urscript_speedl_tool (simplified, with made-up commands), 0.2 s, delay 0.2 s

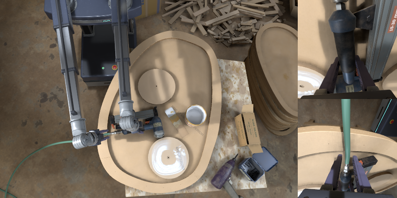R -238 1368 193, 35 90 27, -14 -24 96, 27. L -45 1385 229, 25 97 4, -18 0 98, 38. Camera 1432, 0 96 28, 100 0 0

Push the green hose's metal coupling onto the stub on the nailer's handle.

right: speedl(in_tool([0.009, -0.001, -0.054, 0.01, -0.44, -0.01]), a=5)
right: rq_move(168)
left: speedl(in_tool([0.000, 0.000, 0.000, 0.00, 0.00, 0.00]), a=5)
left: rq_move(255)
